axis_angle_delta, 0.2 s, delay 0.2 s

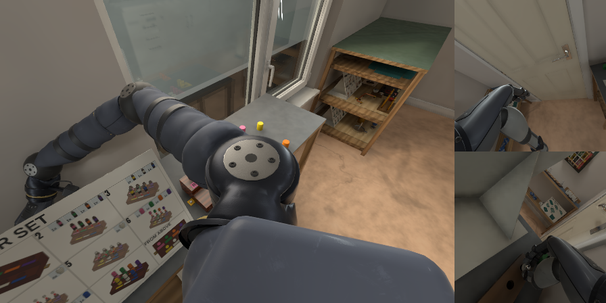R 593 -179 47, 0 0 -100, 18 98 0, 10, tips 14 32 125, 24 57 126, 5 58 125, -10 40 62, -21 40 55. L 441 320 475, 0 0 -100, -100 0 0, 96, tips 15 12 123, 21 -106 124, 4 -106 125, -13 -107 122, -28 -104 102. Base. Head -77 46. Camera 69 -79 624, 15 -68 -72, -97 -22 0

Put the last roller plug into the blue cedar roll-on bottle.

right position: -2.0 -3.3 7.9; rotation: -0.01 -0.13 -0.99 0.8; gripper: 0.0; thumb: 0.3 2.2 -0.8; index: -0.3 -1.3 -0.5; middle: 0.0 -0.9 -0.4; ring: 0.0 0.0 -0.4; little: 0.0 0.0 -0.2
left position: -0.1 0.0 0.0
head: 0.1 0.0
